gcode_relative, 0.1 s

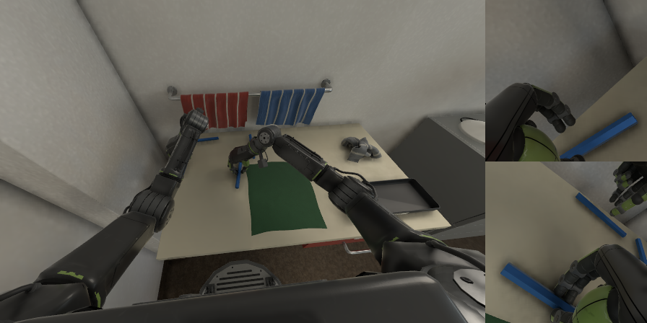R 509 -32 795, 1 1 -100, 18 98 1, 11, tips 15 31 125, 23 58 125, 6 58 125, -10 41 58, -21 39 53. L 585 202 831, 0 0 -100, -16 -99 0, 34, tips 15 -22 125, 24 -71 125, 7 -71 125, -10 -40 66, -21 -39 60. Base. Head -6 50. Camera 100 -8 1356, 63 -6 -77, -10 -100 0

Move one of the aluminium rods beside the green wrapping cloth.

T1 G91 G1 X0.1 Y-0.2 Z3.5 A0.0 B0.0 C0.0 S0.0
T2 G91 G1 X0.0 Y0.0 Z0.0 A0.0 B0.0 C0.0 S33.9
